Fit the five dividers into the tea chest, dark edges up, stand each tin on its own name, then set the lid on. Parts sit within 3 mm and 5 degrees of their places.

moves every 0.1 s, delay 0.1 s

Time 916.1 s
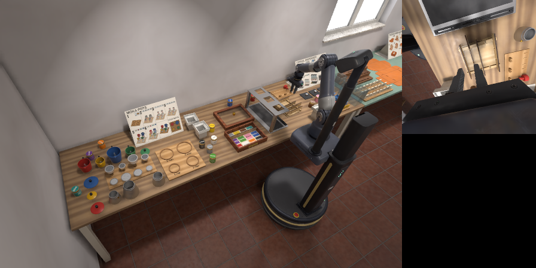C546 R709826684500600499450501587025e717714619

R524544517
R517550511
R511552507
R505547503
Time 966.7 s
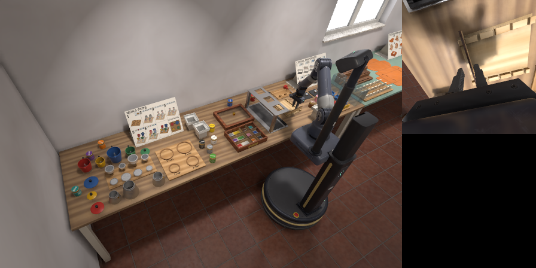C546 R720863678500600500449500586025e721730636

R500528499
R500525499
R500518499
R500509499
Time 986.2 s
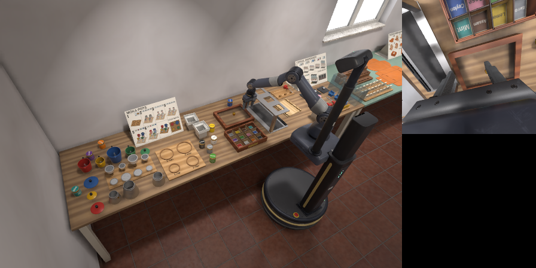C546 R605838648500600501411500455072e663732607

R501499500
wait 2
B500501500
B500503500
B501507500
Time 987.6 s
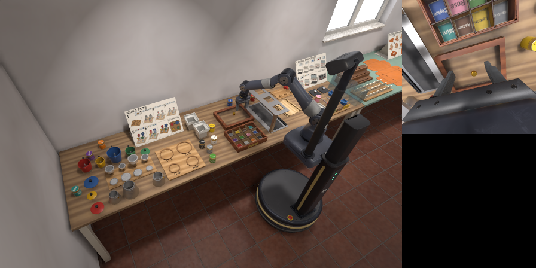C546 R587838640500600501411500455072e645732599

B503538500
B503541500
B503545500
B503549501
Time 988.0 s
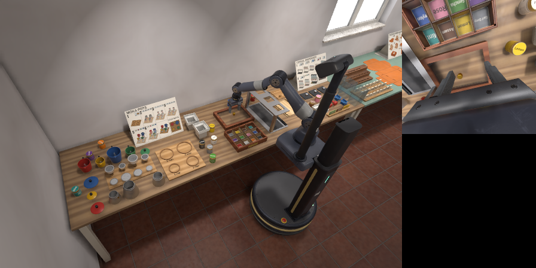C546 R571838633500600501411500455072e628732592

B503552501
B504553500
B504555500
B504558501
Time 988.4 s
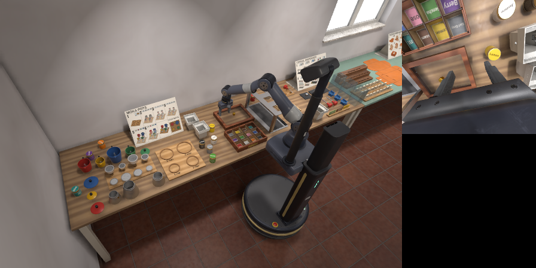C546 R549838624500600501411500455072e606732583

B504561501
B504563500
B504564500
B504566501
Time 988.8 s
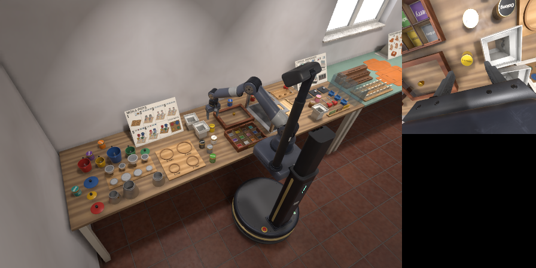C546 R523838613500600501411500455072e581732572

B505568501
B505570500
B505570500
B505571501
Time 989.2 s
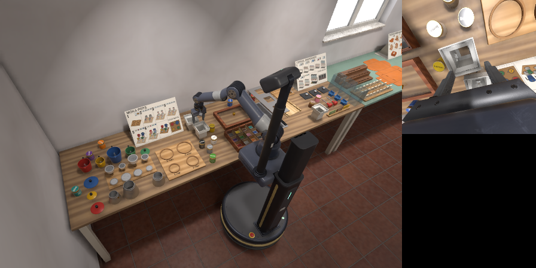C546 R498838603500600501411500455072e559732563

B505573501
B504573501
B504574500
B505574500
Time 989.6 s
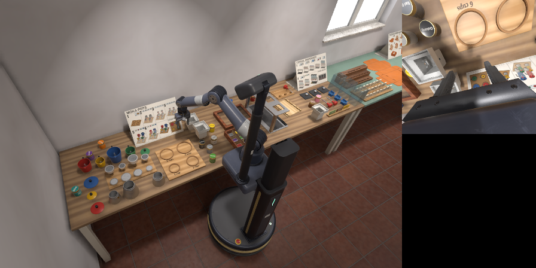C546 R464838588500600501411501454072e522732547

R502499500 B506576501
B505576501
B505574501
B505574500
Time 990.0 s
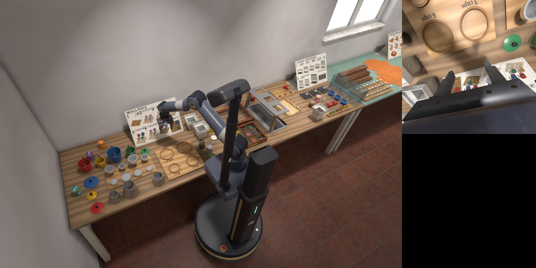C546 R433838574500600501411500454072e491732534

B505572500
B505574501
B505573501
B505571500
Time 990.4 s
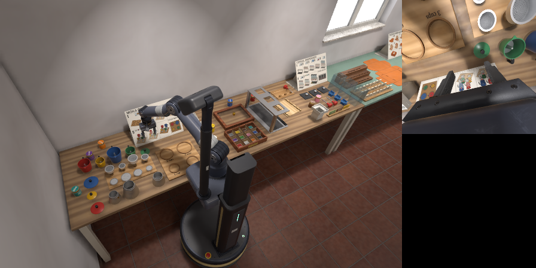C546 R403838561500600501411501454072e461732521

B504569500
B504568501
B504567501
B505565501
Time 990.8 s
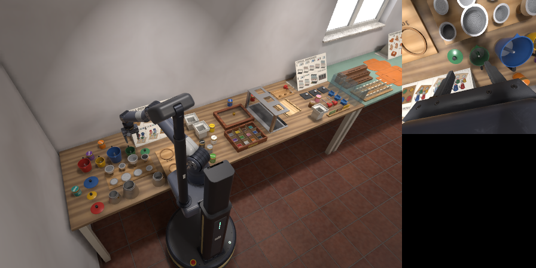C546 R378838550500600501411501454072e440732512

B505564500
B504561500
B503560501
B503556501
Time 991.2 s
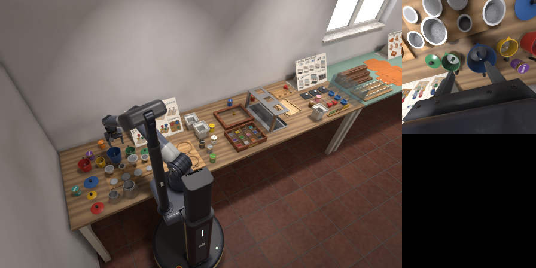C546 R352838540500600501411501454072e414732501

B504555500
B504553500
B503548501
B503545501
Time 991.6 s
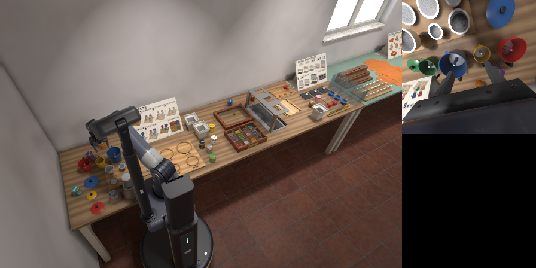C546 R330838530500600501411501454072e391732491

B503543500
B503541500
B503537500
B502532500
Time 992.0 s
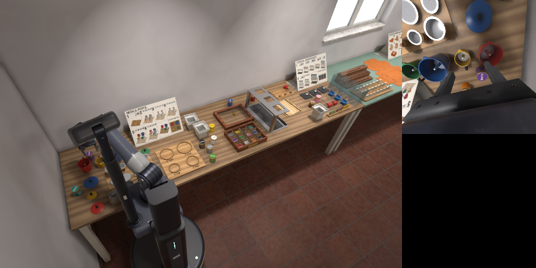C546 R311838521500600501411501454072e370732481

B502530500
B502527500
B502524500
B501519501
